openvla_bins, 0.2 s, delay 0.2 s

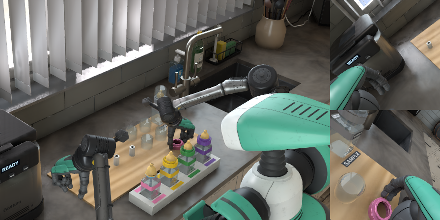R 45 118 1964, -7 85 52, 65 -36 67, 53, tips 15 13 125, 24 80 125, 6 80 125, -10 40 66, -22 39 60. L -236 208 1397, -6 86 51, 77 36 -52, 34, tips 15 -22 124, 23 -71 125, 6 -71 125, -10 -40 66, -22 -39 59. Base. Camera 1131, 7 -86 -51

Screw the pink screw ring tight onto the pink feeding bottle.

128 128 128 128 128 128 105 128 130 128 128 126 128 128 125 128 128 128 128 128 128 128 128 128 128 128 128 128 90 128 128 128 128 128 128 128 128 128 128 128 128 128 128 128 128 128 128
